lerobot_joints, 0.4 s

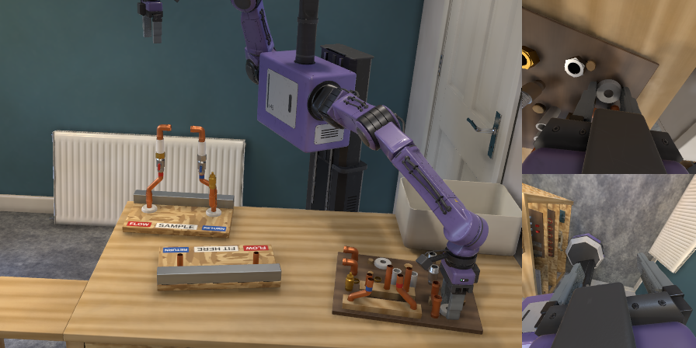R joints 163 -16 -48 88 60 -113 -7, 421 -409 423, 0 0 -100, 0 -100 0, 94. L joints 127 66 -67 50 56 -73 75, 122 828 25, 0 0 -100, 45 89 0, 43. Torso joints 690. Base. Camera 1100 1671 878, -44 -80 -41, -89 46 4
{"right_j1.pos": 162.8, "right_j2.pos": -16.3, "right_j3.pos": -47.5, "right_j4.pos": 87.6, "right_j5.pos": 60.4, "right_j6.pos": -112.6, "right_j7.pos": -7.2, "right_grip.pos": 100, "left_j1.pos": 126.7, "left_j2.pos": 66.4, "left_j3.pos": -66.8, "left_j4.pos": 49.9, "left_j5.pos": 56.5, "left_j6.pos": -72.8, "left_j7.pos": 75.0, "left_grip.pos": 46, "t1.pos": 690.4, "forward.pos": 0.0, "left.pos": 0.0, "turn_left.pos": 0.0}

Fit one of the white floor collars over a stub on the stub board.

{"right_j1.pos": 162.8, "right_j2.pos": -16.2, "right_j3.pos": -47.6, "right_j4.pos": 87.5, "right_j5.pos": 60.4, "right_j6.pos": -112.5, "right_j7.pos": -7.3, "right_grip.pos": 100, "left_j1.pos": 131.6, "left_j2.pos": 62.5, "left_j3.pos": -73.4, "left_j4.pos": 52.8, "left_j5.pos": 58.6, "left_j6.pos": -75.8, "left_j7.pos": 72.1, "left_grip.pos": 35, "t1.pos": 690.5, "forward.pos": 0.0, "left.pos": 0.0, "turn_left.pos": 0.0}
